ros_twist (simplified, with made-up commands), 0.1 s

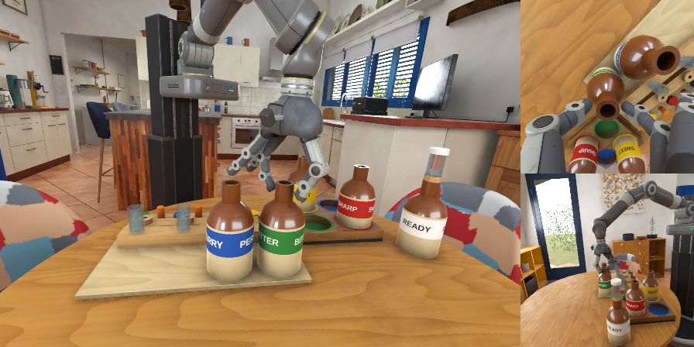R 689 -287 194, -5 1 -100, -100 0 5, 49, tips 0 -38 175, 30 121 160, 0 34 178, -30 119 162. Camera 936 -707 348, -58 77 -26, 79 61 5

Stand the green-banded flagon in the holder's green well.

twist: {linear: {x: -0.004, y: 0.009, z: -0.034}, angular: {x: 0.00, y: 0.00, z: 0.00}}
gripper: {position: 0.041}
thumb: {thumb_x: 0.000, thumb_y: 0.000, thumb_z: 0.000}
index: {index_x: 0.000, index_y: 0.000, index_z: 0.000}
middle: {middle_x: 0.000, middle_y: -0.010, middle_z: 0.000}
ring: {ring_x: 0.000, ring_y: 0.000, ring_z: 0.000}
